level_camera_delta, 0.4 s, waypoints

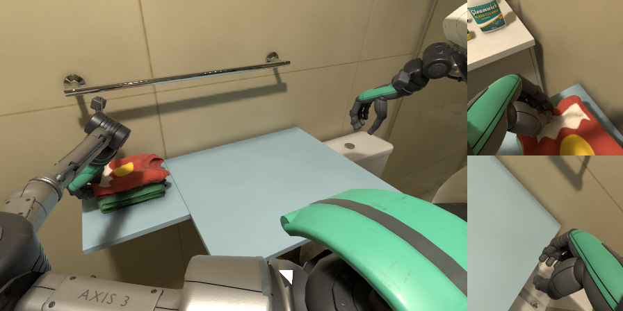R 362 327 656, 1 100 0, -61 1 79, 24, tips 15 27 124, 21 66 125, 4 66 126, -13 67 122, -28 69 110. L -350 405 520, -3 88 48, 94 -13 30, 0, tips 14 -44 122, 21 -58 125, 4 -58 125, -12 -60 120, -28 -54 109. Base. Camera 467, 0 54 84, 100 0 0

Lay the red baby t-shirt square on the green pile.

R500501500500499500501t500500500i500500500r500499500l500499500 L498500498500500501500t501502501i499503499m500501499r500500500l500495500 B501500500
